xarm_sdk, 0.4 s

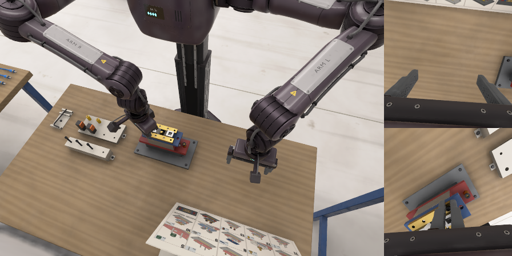R 404 -6 149, 0 0 -100, -45 -89 0, 8. L 424 361 172, 0 0 -100, 1 -100 0, 110. Base. Camera 709 287 857, -46 -18 -87, -31 95 -3
right.set_servo_cartesian([404.3, -5.8, 149.1, 179.9, -0.2, -26.7])
right.set_gripper_position(65)
left.set_servo_cartesian([423.7, 361.4, 172.1, 179.9, 0.1, 0.3])
left.set_gripper_position(850)
base.move(0.0, 0.0, 0.0)

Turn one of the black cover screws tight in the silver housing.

right.set_servo_cartesian([401.7, -8.4, 149.4, 179.9, -0.3, -53.7])
right.set_gripper_position(181)
left.set_servo_cartesian([423.0, 361.5, 172.1, 180.0, 0.1, 0.3])
base.move(0.1, -0.1, 0.0)
